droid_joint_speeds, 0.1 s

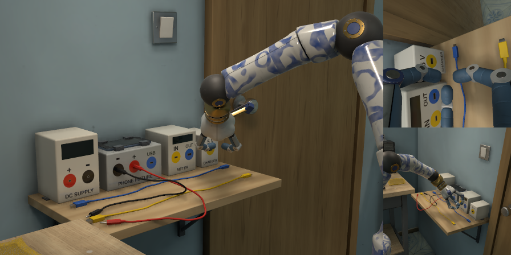R joints 29 28 47 101 -78 60 -77, 628 -83 84, 49 -55 -67, -45 51 -74, 19, tips 0 -18 133, 15 9 132, -15 9 132. Torso joints 383. Base. Camera -285 869 398, 72 -67 -20, -68 -73 0

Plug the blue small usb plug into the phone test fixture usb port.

[-0.03, 0.54, -0.07, -0.79, 0.52, 0.34, -0.34, 0.86, 0.000, 0.000, 0.000, 0.000, 0.000, 0.000, 0.000, 0.000, 0.000, -0.001, 0.000, 0.000, 0.00]
